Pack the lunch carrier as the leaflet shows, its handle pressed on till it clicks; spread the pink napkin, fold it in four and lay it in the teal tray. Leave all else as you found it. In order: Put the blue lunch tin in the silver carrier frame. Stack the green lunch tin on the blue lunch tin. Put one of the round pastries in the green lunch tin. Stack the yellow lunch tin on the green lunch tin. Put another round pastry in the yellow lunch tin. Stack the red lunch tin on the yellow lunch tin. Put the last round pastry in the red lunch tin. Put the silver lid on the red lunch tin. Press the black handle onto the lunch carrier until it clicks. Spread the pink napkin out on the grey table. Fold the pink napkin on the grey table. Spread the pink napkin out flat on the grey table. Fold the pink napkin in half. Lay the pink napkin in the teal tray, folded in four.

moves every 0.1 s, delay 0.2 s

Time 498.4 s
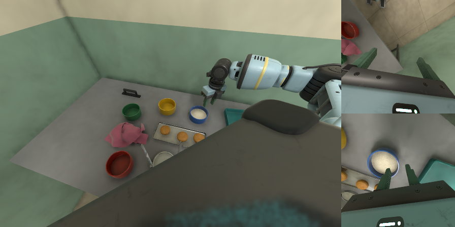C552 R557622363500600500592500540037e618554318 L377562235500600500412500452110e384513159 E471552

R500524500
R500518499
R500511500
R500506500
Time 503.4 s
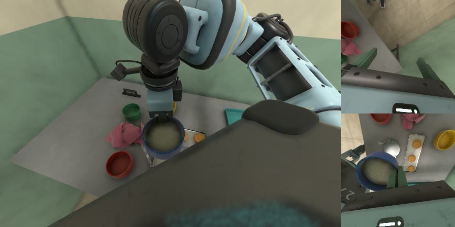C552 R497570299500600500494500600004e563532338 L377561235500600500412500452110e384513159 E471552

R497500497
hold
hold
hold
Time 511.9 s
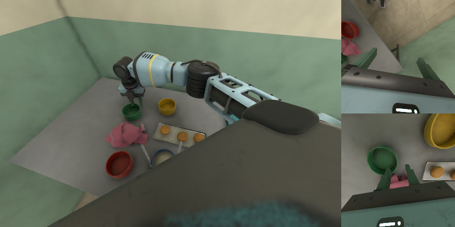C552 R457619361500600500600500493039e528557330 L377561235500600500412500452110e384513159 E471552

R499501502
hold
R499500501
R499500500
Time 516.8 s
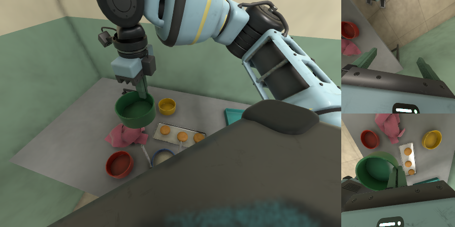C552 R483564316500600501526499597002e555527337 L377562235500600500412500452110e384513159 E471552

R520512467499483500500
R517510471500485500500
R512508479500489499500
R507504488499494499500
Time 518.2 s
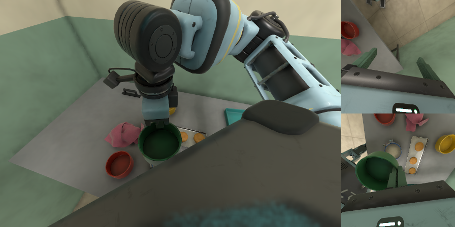C552 R495571296500600500492500600003e559531338 L377561235500600500412500452110e384513159 E471552

R499518499e500508501
R500527501e502512501
R500536504
R499544508
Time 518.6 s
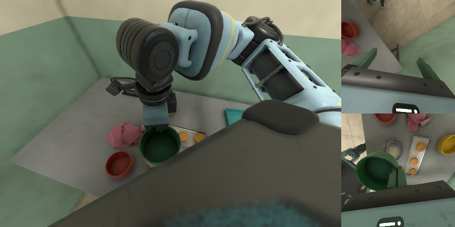C552 R495576296501600500491500600003e558534338 L377561235500600500412500452110e384513159 E471552

R499548511
R500550510
R500551507e506527499
R500550503
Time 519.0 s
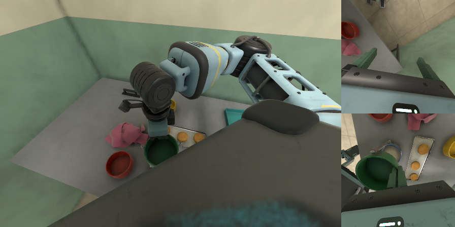C552 R495595299501600500491500600003e560545339 L377562235500600500412500452110e384513159 E471552

R500544500
R500533499
R500522500499500501500
R500513500
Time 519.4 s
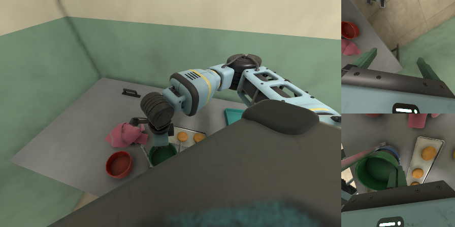C552 R495616301501600500491500600003e562557338 L377561235500600500412500452110e384513159 E471552

R500507500
R500503500
hold
hold
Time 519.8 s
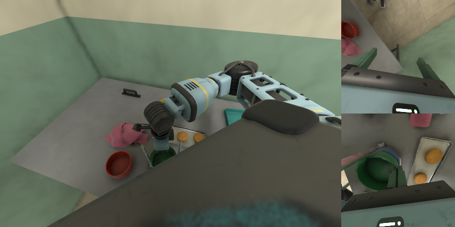C552 R495623301500600499491501600003e562561337 L377561235500600500412500452110e384513159 E471552

hold
R500500499500500500524
hold
hold
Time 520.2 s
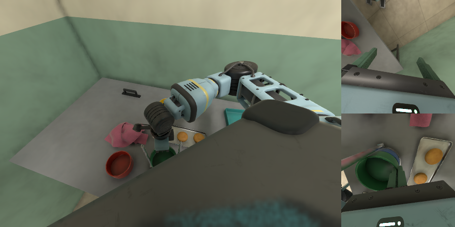C552 R495623301500600500491500600003e562561337 L377562235500600500412500452110e384513159 E471552

hold
R500499501
R500493501
R500486500
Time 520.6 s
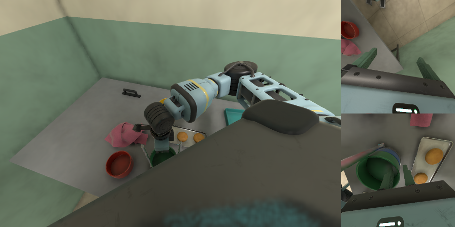C552 R495624301500600500491500600027e562561337 L377561235500600500412500452110e384513159 E471552

R500473500
R500462500
R500455500
R500453501500500499500
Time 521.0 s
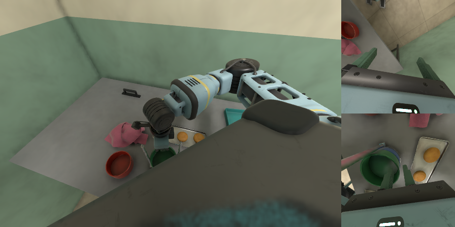C552 R495617301500600499491501600027e562558338 L377561235500600500412500452110e384513159 E471552

R500453501e497470501
R499452500e496469500
R500453500e498472499
R500456500e499475499
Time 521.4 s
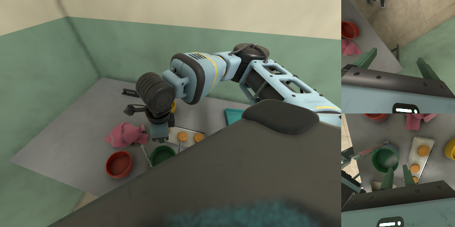C552 R495597301500600500491500600027e562546339 L377562235500600500412500452110e384513159 E471552

R500464501
R500476500
R500487500
hold
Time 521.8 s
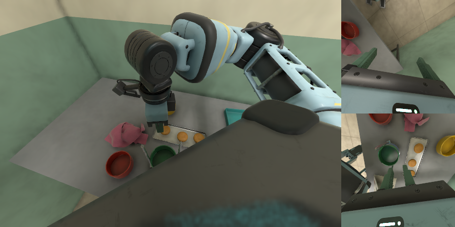C552 R495578301500600499491501600027e561535338 L377561235500600500412500452110e384513159 E471552

hold
hold
hold
R500504502500502500500
R500508505500505500506
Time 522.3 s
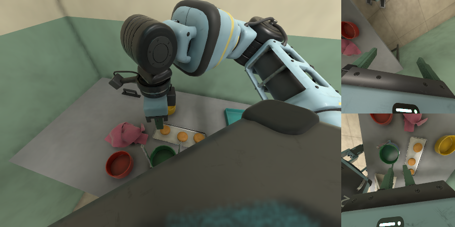C552 R495575301501600499491501600027e561534338 L377561235500600500412500452110e384513159 E471552

R500514509500509500500
R500520513500513500506
R500524516501516500500
R501527517501517500506
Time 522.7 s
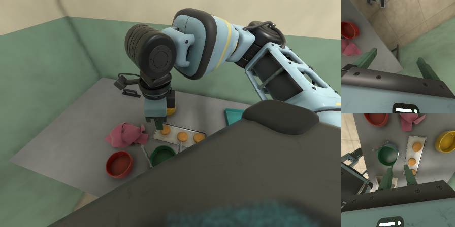C552 R495580304501600499501501600038e562536338 L377561235500600500412500452110e384513159 E471552

R500528518500518500500
R500528518500519500507e510512500
R501528517500518500500
R500528518501518501506
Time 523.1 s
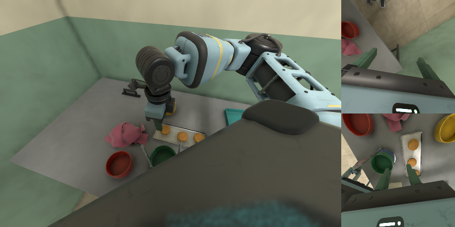C552 R495591311501600499527501596051e566542339 L377561235500600500412500452110e384513159 E471552

R500529518501518500500
R500528518500518500506
R501527517500518500500
R501528518501519500506
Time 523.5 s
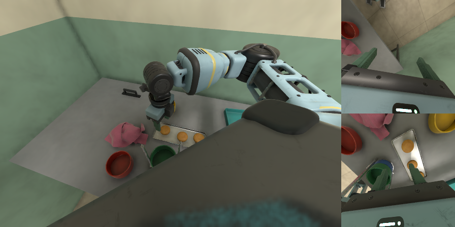C552 R495604319501600500552500586063e569548339 L377562236500600500412500452110e384513159 E471552

R500528518501518500500
R500528517500518500505
R500525516500516500500
R501522514500514500500e501507499
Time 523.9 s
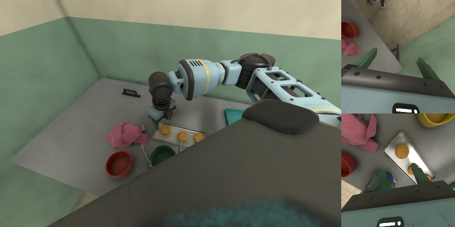C552 R495616327501600500573500568075e571555338 L377562236500600500412500452110e384513159 E471552

R500515510501510500500
R500509506501506500500
R500505502500503501500
R500502501
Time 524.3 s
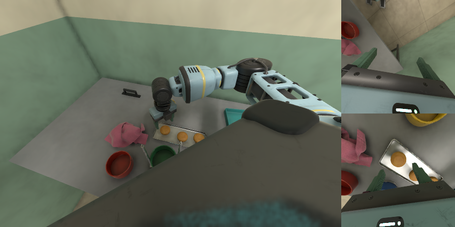C552 R495624332501600500584499554075e571558337 L377562235500600500412500452110e384513159 E471552

R500500501500501500500
hold
hold
hold
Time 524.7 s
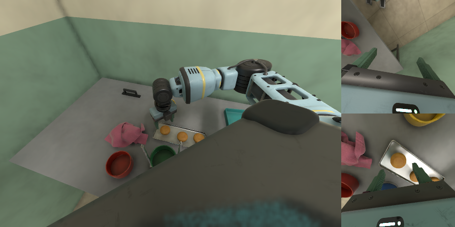C552 R495625333500600500586500551075e571559337 L377561235500600500412500452110e384513159 E471552

R500507500
R500514500500499500497
R500522500
R500527500500500500496
R500528501
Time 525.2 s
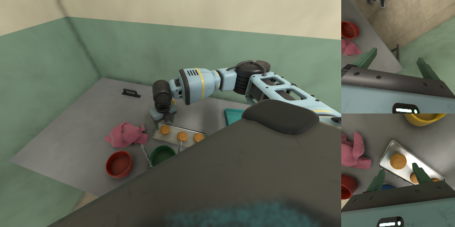C552 R495628333500600500585500552074e571560337 L377562235500600500412500452110e384513159 E471552

R500524500500500501497
R500518500
R500512500
R500505500
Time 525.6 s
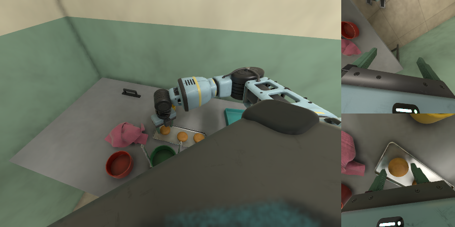C552 R495639333500600500585500552067e570566336 L377562235500600500412500452110e384513159 E471552

hold
hold
R500500500500500500497
R500500500500500500496
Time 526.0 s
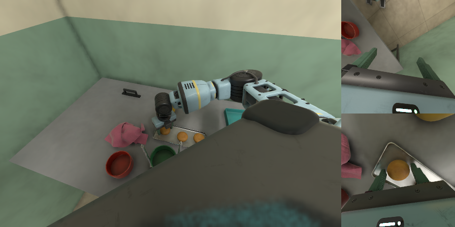C552 R495642333500600500585500552067e570568336 L377562235500600500412500452110e384513159 E471552

hold
R500500500500500500497
hold
R500500500500500500497
